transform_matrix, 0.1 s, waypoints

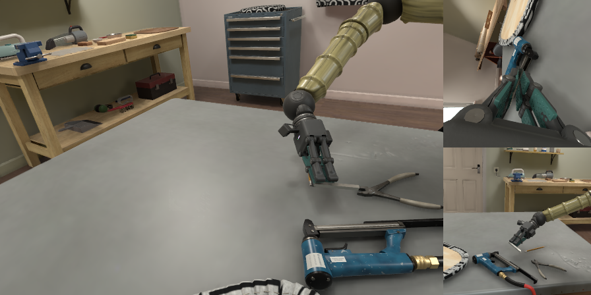R 716 -294 88, 16 90 -42, 6 -43 -90, 8. Camera 1031 197 481, -15 -87 -47, -97 22 -9
matrix: 0.986 0.060 0.158 0.716 -0.118 -0.429 0.896 -0.294 0.121 -0.902 -0.415 0.088; gripper: 0.008

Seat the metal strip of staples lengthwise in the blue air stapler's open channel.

matrix: 0.985 -0.061 0.161 0.715 -0.173 -0.338 0.925 -0.263 -0.002 -0.939 -0.344 0.050; gripper: 0.007
